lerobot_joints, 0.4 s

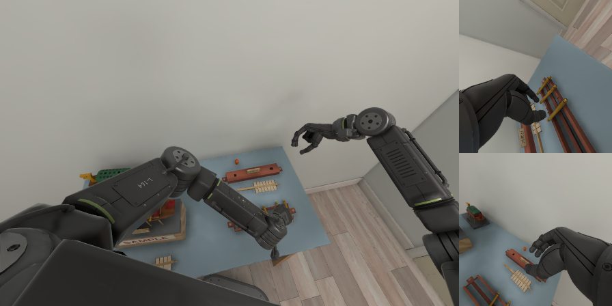R joints 47 34 -42 85 84 -69 0, 551 -101 326, -32 38 -87, 77 64 0, 22, tips 13 22 104, 20 57 106, 5 57 105, -8 33 56, -18 33 50. L joints 58 4 -119 89 7 -64 61, 397 -85 96, 33 29 -90, -58 81 4, 10, tips 13 -24 105, 13 -55 105, 5 -37 63, -8 -34 55, -18 -33 51. Torso joints 925. Base. Head 15 52. Camera 127 17 788, 59 16 -79, 25 -97 0
{"right_j1.pos": 47.5, "right_j2.pos": 34.3, "right_j3.pos": -42.5, "right_j4.pos": 85.2, "right_j5.pos": 84.1, "right_j6.pos": -69.1, "right_j7.pos": 0.0, "right_grip.pos": 27, "right_thumb_x.pos": 12.8, "right_thumb_y.pos": 22.0, "right_thumb_z.pos": 104.2, "right_index_x.pos": 20.4, "right_index_y.pos": 56.8, "right_index_z.pos": 105.7, "right_middle_x.pos": 4.7, "right_middle_y.pos": 56.5, "right_middle_z.pos": 105.0, "right_ring_x.pos": -8.2, "right_ring_y.pos": 33.5, "right_ring_z.pos": 55.7, "right_little_x.pos": -17.6, "right_little_y.pos": 32.5, "right_little_z.pos": 50.2, "left_j1.pos": 57.7, "left_j2.pos": 3.6, "left_j3.pos": -118.6, "left_j4.pos": 89.5, "left_j5.pos": 7.0, "left_j6.pos": -64.5, "left_j7.pos": 60.9, "left_grip.pos": 12, "left_thumb_x.pos": 12.6, "left_thumb_y.pos": -23.5, "left_thumb_z.pos": 104.6, "left_index_x.pos": 12.7, "left_index_y.pos": -54.9, "left_index_z.pos": 105.3, "left_middle_x.pos": 5.3, "left_middle_y.pos": -36.6, "left_middle_z.pos": 62.8, "left_ring_x.pos": -8.4, "left_ring_y.pos": -33.6, "left_ring_z.pos": 55.3, "left_little_x.pos": -18.1, "left_little_y.pos": -32.8, "left_little_z.pos": 50.5, "t1.pos": 925.3, "forward.pos": 0.0, "left.pos": 0.0, "turn_left.pos": 0.0, "pan.pos": 14.5, "tilt.pos": 52.1}

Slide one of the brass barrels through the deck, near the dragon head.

{"right_j1.pos": 47.4, "right_j2.pos": 34.3, "right_j3.pos": -42.4, "right_j4.pos": 85.1, "right_j5.pos": 84.1, "right_j6.pos": -69.0, "right_j7.pos": -0.1, "right_grip.pos": 27, "right_thumb_x.pos": 12.6, "right_thumb_y.pos": 22.2, "right_thumb_z.pos": 104.2, "right_index_x.pos": 20.3, "right_index_y.pos": 57.5, "right_index_z.pos": 105.7, "right_middle_x.pos": 4.8, "right_middle_y.pos": 56.5, "right_middle_z.pos": 105.0, "right_ring_x.pos": -8.3, "right_ring_y.pos": 33.4, "right_ring_z.pos": 55.6, "right_little_x.pos": -17.8, "right_little_y.pos": 33.0, "right_little_z.pos": 49.8, "left_j1.pos": 51.9, "left_j2.pos": 4.8, "left_j3.pos": -117.1, "left_j4.pos": 82.8, "left_j5.pos": -0.7, "left_j6.pos": -57.7, "left_j7.pos": 60.9, "left_grip.pos": 12, "left_thumb_x.pos": 12.5, "left_thumb_y.pos": -23.5, "left_thumb_z.pos": 104.6, "left_index_x.pos": 12.5, "left_index_y.pos": -55.2, "left_index_z.pos": 105.3, "left_middle_x.pos": 5.2, "left_middle_y.pos": -37.3, "left_middle_z.pos": 62.3, "left_ring_x.pos": -8.5, "left_ring_y.pos": -33.6, "left_ring_z.pos": 55.2, "left_little_x.pos": -17.7, "left_little_y.pos": -33.6, "left_little_z.pos": 50.2, "t1.pos": 925.7, "forward.pos": 0.0, "left.pos": 0.0, "turn_left.pos": 0.0, "pan.pos": 14.6, "tilt.pos": 52.1}
